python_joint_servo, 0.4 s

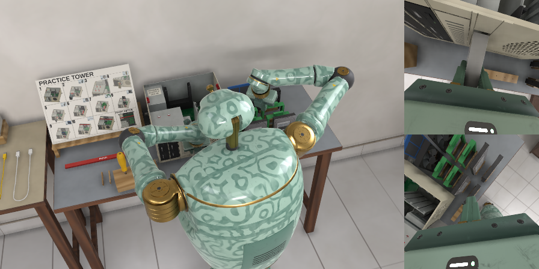R joints 123 69 -109 134 -138 120 76, 387 -338 1080, 20 -28 -94, -82 -58 0, 0. L joints 93 2 -114 90 79 -73 108, 486 -60 886, 41 -11 -91, -25 -97 0, 25. Torso joints 346. Base. Camera -684 432 2238, 65 -29 -70, -46 -88 -6
right.servo_j([2.152, 1.207, -1.900, 2.331, -2.402, 2.095, 1.319])
right.gripper.move(0.000)
left.servo_j([1.621, 0.030, -1.987, 1.572, 1.382, -1.282, 1.886])
left.gripper.move(0.025)
torso.move(0.346)
base.move(0.000, 0.000, 0.000)

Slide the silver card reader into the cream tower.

left.servo_j([1.611, 0.017, -1.974, 1.505, 1.398, -1.263, 1.823])
left.gripper.move(0.000)
